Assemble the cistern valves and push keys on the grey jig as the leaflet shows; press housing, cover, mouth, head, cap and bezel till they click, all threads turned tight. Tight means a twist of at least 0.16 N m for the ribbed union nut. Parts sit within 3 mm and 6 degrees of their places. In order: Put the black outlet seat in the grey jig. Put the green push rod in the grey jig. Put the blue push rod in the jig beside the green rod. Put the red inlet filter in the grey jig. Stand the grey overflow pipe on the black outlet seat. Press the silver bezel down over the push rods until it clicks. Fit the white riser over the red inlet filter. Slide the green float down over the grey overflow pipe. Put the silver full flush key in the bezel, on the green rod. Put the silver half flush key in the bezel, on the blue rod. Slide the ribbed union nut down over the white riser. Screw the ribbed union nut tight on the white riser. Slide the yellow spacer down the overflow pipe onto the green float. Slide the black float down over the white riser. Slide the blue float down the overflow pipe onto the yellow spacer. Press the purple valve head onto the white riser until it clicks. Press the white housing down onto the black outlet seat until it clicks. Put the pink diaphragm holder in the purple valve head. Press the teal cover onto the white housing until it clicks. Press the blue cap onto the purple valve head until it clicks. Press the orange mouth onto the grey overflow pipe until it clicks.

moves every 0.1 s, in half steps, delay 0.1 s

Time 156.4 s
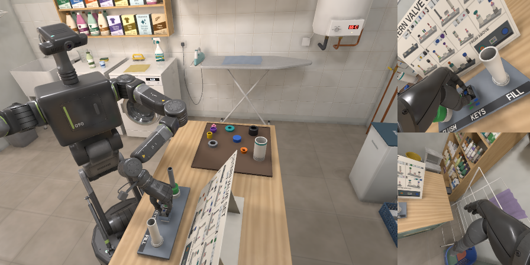C535 R383585329500600500559500419096t515488623i521606624m504606625r487607622l472604602e307582365 L455685385499600501403499522007t516469624i516439626m506455562r490457555l478458550e468620458

Lt500501500i500499500
L500496503t500502500i499499500
L506484509t501502500i500498500e507486505
L516470516497498500500t501503500i500497500e516478516
L532460530494496501500t500504500i500494500m500501504r500502504l500502503e531474536
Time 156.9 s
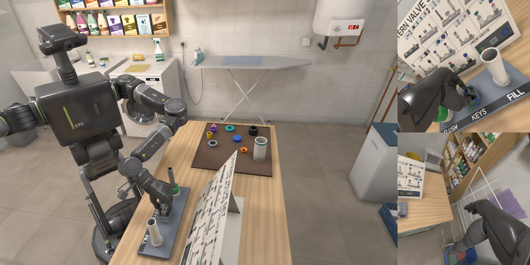C535 R383585328500600500559500419096t515488623i521606624m504606625r487607622l472604602e307582365 L456682386499600500402500522012t516472625i515436626m506455562r490457555l478458550e469618460

L544460541493496500500t499502500l500501503
L544468541494496501500m500501508r500502507l501502506
L534476532497496500500m500500505r500500504l501501503
L519488518m500500504r500500504
Lm500500502l500500502
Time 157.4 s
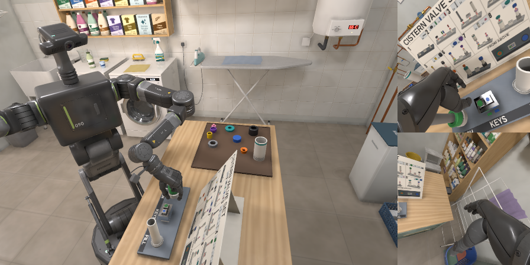C535 R383585329500600500559500419096t515488623i521606624m504606625r487607622l472604602e307582365 L465676393499600496402500519016t515475625i515431626m506456570r490459563l478460556e476615470

Lm500500502r500500502
Lm500500502r500500502
Lm500500502l501500502
Lt499501500i500499500m500500502
Lt499509501i501489501m499500511
Lt499522501i501477501m498486535
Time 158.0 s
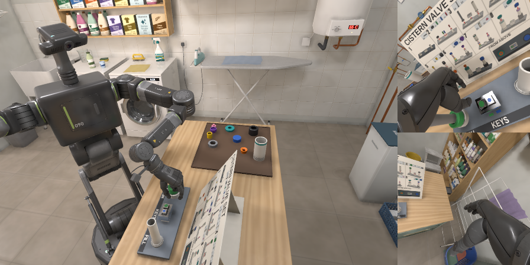C535 R383585329500600500559500419096t515488623i521606624m504606625r487607622l472604602e307582365 L465676393499600496402500519017t515475625i515430626m507457574r490459565l479461559e476615470

Lt500531499i504472499m497457548r500501500
Lt501529497i506478498m499443538r500501501
Li507485497m502457516
Lm503476501
Lm502489500
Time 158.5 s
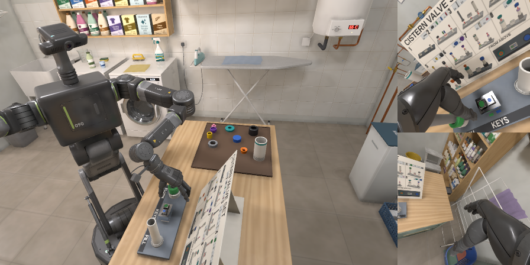C535 R383585328500600500559500419096t515488623i521606624m504606625r487607622l472604602e307582365 L465676393499600496402500519096t515511623i523396625m505402626r490460566l479461559e476615470

hold
hold
L516490516497500500500t500493502i500504501m500502500
L531482532494498501500t500487501i500511501m500508499
L552474554493496500500t500484501i500515501m500512500
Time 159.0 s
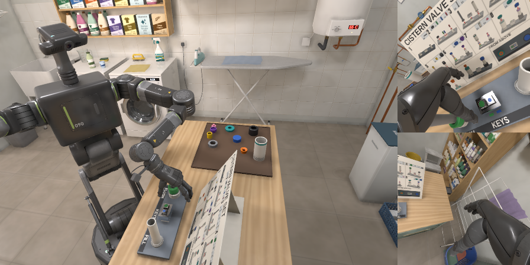C535 R383586328500600500559500419096t515488623i521606624m504606625r487607622l472604602e307582365 L466675395499600495402500519096t515509624i524397625m507395626r490460566l479461559e478614474

L568468570493494500500t499488500i500512500m500512500e536480587
L574468582492494501500t499496500i500505500m500512500e534476600
L569470589492494501500t500497500i500504500m500505500
L560476595490492500500t500498500m500505500
L552482599490492500500t500495500m499500500r500500499
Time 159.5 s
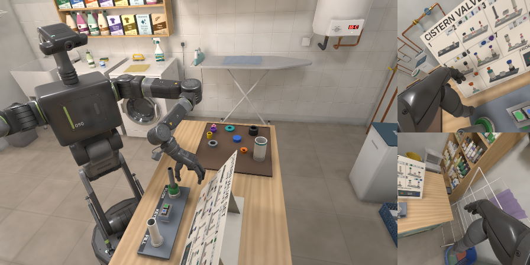C535 R383585329500600500559500419096t515488623i521606624m504606625r487607622l472604602e307582365 L483668413499599488401501514068t515495624i524412625m506411625r490460566l479461559e486610499

L541490605489490502500t500499500m500502500r500500499
L531498608489490502500r500499500
L524506611488492499500r500500501
L522512611490492500500
L522516611490492500500
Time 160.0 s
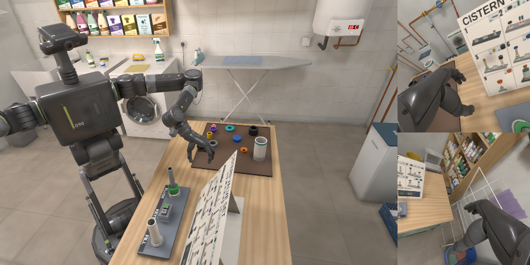C535 R383585329500600500559500419096t515488623i521606624m504606625r487607622l472604602e307582365 L492667439500598478400502506065t515493624i524413625m506413625r490460566l479461559e483611531

L522518611490492500500
L523520609492494501500r500500499
L523520609492494501500
L524522608493494500500
L525522606493492500500e427484593
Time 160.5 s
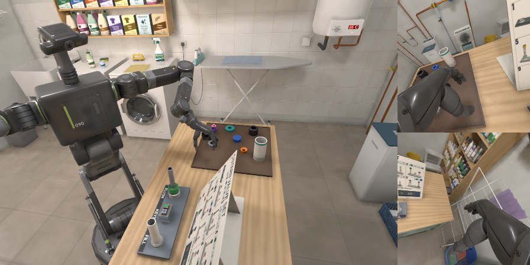C535 R383585329500600500559500419096t515488623i521606624m504606625r487607622l472604602e307582365 L498673467501596470400501500065t515493624i524413625m506413625r490460566l479461559e468607560

L525524606492492501500
L526526605490492500500
L526532605490492500500
L526534597490492500500
L522534579490494500500
